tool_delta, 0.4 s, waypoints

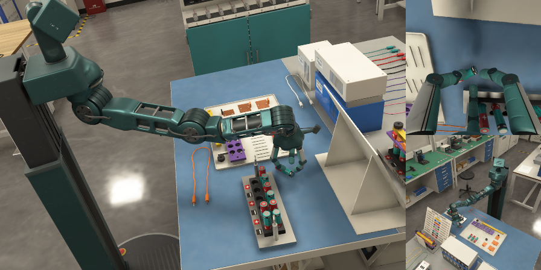R 143 831 954, 0 100 0, -36 0 -93, 30, tips 0 -23 152, 20 12 153, -20 12 152. Base. Camera 880, -10 57 82, 98 18 0

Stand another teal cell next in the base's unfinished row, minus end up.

R500499535500500500499t500501500i500500499m500500500 B500500500
